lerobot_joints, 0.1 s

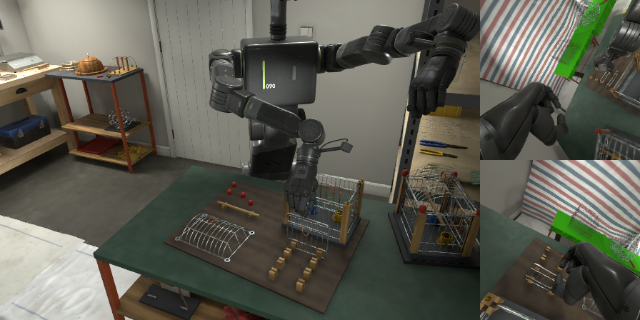R joints 88 3 -104 58 -123 73 -77, 634 -16 156, 8 11 -99, 81 -59 0, 4, tips 17 33 106, 18 61 108, 7 43 74, -10 40 66, -21 39 59. L joints 107 11 -60 7 87 -85 -61, 671 233 431, 13 8 -99, -54 84 0, 5, tips 17 -33 106, 18 -61 108, 7 -44 74, -10 -41 66, -22 -39 60. Torso joints 388. Base. Camera 1423 -239 757, -88 5 -47, 8 100 -4
{"right_j1.pos": 87.9, "right_j2.pos": 3.2, "right_j3.pos": -104.0, "right_j4.pos": 57.5, "right_j5.pos": -122.7, "right_j6.pos": 73.4, "right_j7.pos": -76.7, "right_grip.pos": 4, "right_thumb_x.pos": 17.3, "right_thumb_y.pos": 32.8, "right_thumb_z.pos": 106.4, "right_index_x.pos": 18.2, "right_index_y.pos": 61.0, "right_index_z.pos": 107.6, "right_middle_x.pos": 6.6, "right_middle_y.pos": 43.2, "right_middle_z.pos": 73.6, "right_ring_x.pos": -9.8, "right_ring_y.pos": 40.3, "right_ring_z.pos": 66.4, "right_little_x.pos": -21.4, "right_little_y.pos": 39.4, "right_little_z.pos": 59.3, "left_j1.pos": 106.6, "left_j2.pos": 10.5, "left_j3.pos": -60.1, "left_j4.pos": 7.3, "left_j5.pos": 87.1, "left_j6.pos": -84.5, "left_j7.pos": -60.8, "left_grip.pos": 5, "left_thumb_x.pos": 17.3, "left_thumb_y.pos": -32.5, "left_thumb_z.pos": 106.5, "left_index_x.pos": 18.2, "left_index_y.pos": -61.1, "left_index_z.pos": 108.3, "left_middle_x.pos": 6.7, "left_middle_y.pos": -43.6, "left_middle_z.pos": 74.3, "left_ring_x.pos": -10.2, "left_ring_y.pos": -40.5, "left_ring_z.pos": 66.0, "left_little_x.pos": -21.7, "left_little_y.pos": -38.8, "left_little_z.pos": 59.8, "t1.pos": 388.0, "forward.pos": 0.0, "left.pos": 0.0, "turn_left.pos": 0.0}

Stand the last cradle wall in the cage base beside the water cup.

{"right_j1.pos": 87.6, "right_j2.pos": 3.2, "right_j3.pos": -104.2, "right_j4.pos": 57.5, "right_j5.pos": -123.1, "right_j6.pos": 73.1, "right_j7.pos": -76.4, "right_grip.pos": 4, "right_thumb_x.pos": 17.4, "right_thumb_y.pos": 32.8, "right_thumb_z.pos": 106.4, "right_index_x.pos": 18.2, "right_index_y.pos": 60.9, "right_index_z.pos": 107.5, "right_middle_x.pos": 6.6, "right_middle_y.pos": 43.4, "right_middle_z.pos": 73.0, "right_ring_x.pos": -9.9, "right_ring_y.pos": 40.5, "right_ring_z.pos": 66.3, "right_little_x.pos": -20.9, "right_little_y.pos": 39.4, "right_little_z.pos": 58.6, "left_j1.pos": 106.6, "left_j2.pos": 10.5, "left_j3.pos": -60.1, "left_j4.pos": 7.3, "left_j5.pos": 87.1, "left_j6.pos": -84.5, "left_j7.pos": -60.8, "left_grip.pos": 6, "left_thumb_x.pos": 17.2, "left_thumb_y.pos": -32.6, "left_thumb_z.pos": 106.5, "left_index_x.pos": 18.1, "left_index_y.pos": -61.1, "left_index_z.pos": 108.2, "left_middle_x.pos": 6.6, "left_middle_y.pos": -43.7, "left_middle_z.pos": 73.6, "left_ring_x.pos": -10.3, "left_ring_y.pos": -40.2, "left_ring_z.pos": 65.4, "left_little_x.pos": -21.4, "left_little_y.pos": -38.8, "left_little_z.pos": 59.9, "t1.pos": 388.0, "forward.pos": -0.1, "left.pos": -0.1, "turn_left.pos": 0.0}
